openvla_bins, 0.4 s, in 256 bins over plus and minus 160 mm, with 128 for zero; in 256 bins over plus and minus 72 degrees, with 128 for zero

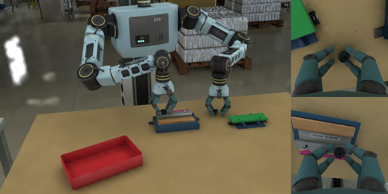R 76 54 1240, 5 91 42, -96 15 -23, 28, tips 19 -22 131, 19 22 131, -19 22 131, -19 -22 131. L 321 64 1308, 5 91 41, -98 -4 21, 26, tips 19 22 131, 19 -21 131, -19 -21 131, -19 21 131. Base. Camera 1412, -5 -91 -42

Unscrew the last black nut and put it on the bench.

128 129 128 128 130 129 65 128 128 128 128 128 128 128 128 128 128 128 128 128 128 128 128 128 128 73 128 126 128 128 130 128 128 130 128 128 126 128 128 128 128
